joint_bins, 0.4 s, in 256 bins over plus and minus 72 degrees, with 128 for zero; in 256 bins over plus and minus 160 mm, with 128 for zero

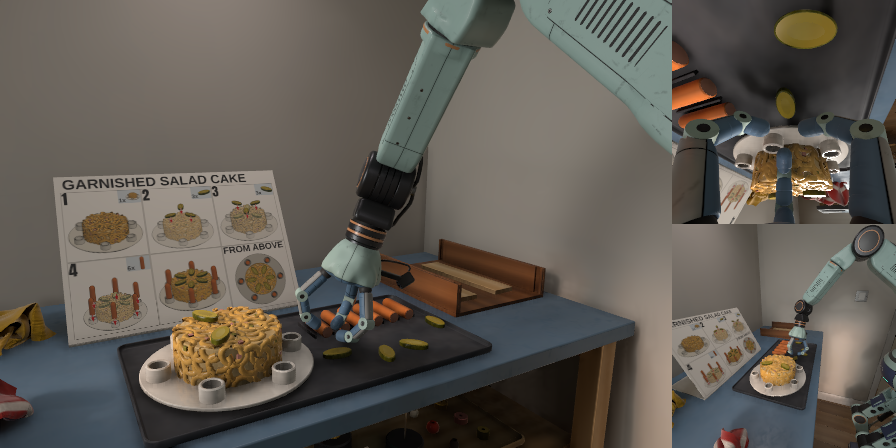R joints 1 36 101 35 35 -161, 517 69 43, 10 32 -94, -67 72 17, 35, tips 0 -26 132, 22 13 132, -21 13 132. Torso joints 270. Base. Camera -111 423 352, 85 -49 -19, -50 -87 1

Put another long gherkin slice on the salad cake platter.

128 132 128 132 124 123 62 128 128 128 128 128 128 128 128 128 128 128 128 128
